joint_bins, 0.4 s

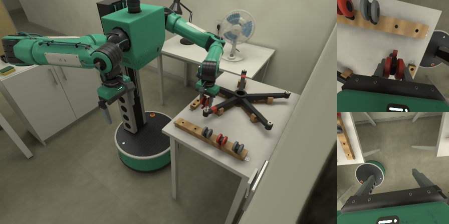R joints 15 109 -6 108 110 -93 15, 423 -558 344, 0 0 -100, 0 -100 0, 110. L joints 75 0 -78 78 -108 98 160, 576 -121 136, 0 0 -100, -100 9 0, 41. Torso joints 622. Base. Camera 884 -923 820, -43 62 -66, 84 54 -4

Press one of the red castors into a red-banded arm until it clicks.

128 128 128 128 128 128 128 255 125 129 126 128 126 125 127 68 128 128 128 128
